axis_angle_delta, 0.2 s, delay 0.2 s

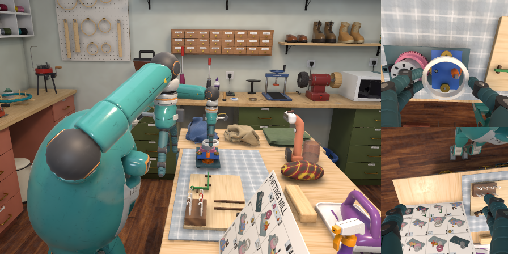R 307 -257 1218, 0 0 -100, 0 100 0, 126, tips 0 -75 146, 12 74 147, -12 74 147. L 407 446 1014, 0 -1 -100, 4 -100 1, 72, tips 0 47 145, 12 -42 147, -12 -42 147. Base. Camera 435 -989 1540, -9 95 -30, 100 9 1

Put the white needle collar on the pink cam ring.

right position: 0.0 0.0 0.0
left position: -1.5 7.9 -0.5; rotation: 0.77 -0.63 0.02 0.5; gripper: 5.7; thumb: 0.0 -1.4 -0.1; index: 0.0 1.3 -0.1; middle: 0.0 1.1 -0.1
base: 0.0 0.0 0.0
